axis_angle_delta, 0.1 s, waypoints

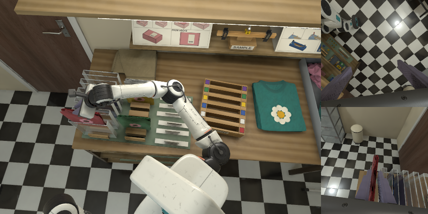R 617 12 404, 53 37 -76, 58 -81 1, 18. L 259 529 332, 8 -6 -100, -7 100 -6, 128. Base. Camera 109 22 1253, 26 -29 -92, -74 -67 -1

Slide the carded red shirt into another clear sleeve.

right position: 0.0 0.0 -7.7; rotation: -0.10 0.91 0.39 0.6; gripper: 0.0
left position: 0.0 0.0 0.0; rotation: 0.24 0.93 -0.28 0.3
base: 0.0 0.0 0.1
